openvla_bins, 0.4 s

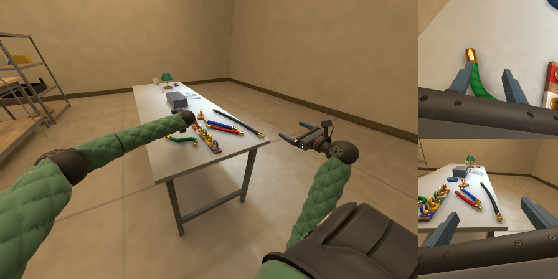R 392 -48 663, -36 -46 81, 88 -45 13, 110. L -219 -59 923, -49 26 84, 77 -33 55, 52. Camera 543, 0 -83 -56

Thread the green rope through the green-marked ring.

128 128 128 128 128 128 255 134 130 125 133 80 98 120
